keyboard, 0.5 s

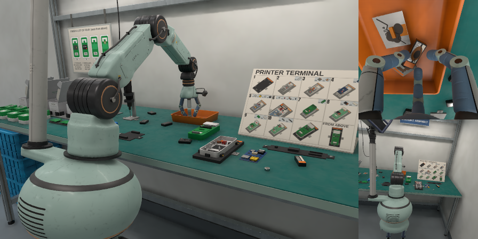R 42 337 1369, 2 100 0, -89 2 -45, 35, tips 0 -26 147, 22 13 147, -22 12 147. Base. Camera 1172, -1 25 97, 100 4 0

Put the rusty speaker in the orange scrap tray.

> r34 x1 index -2 -1 0
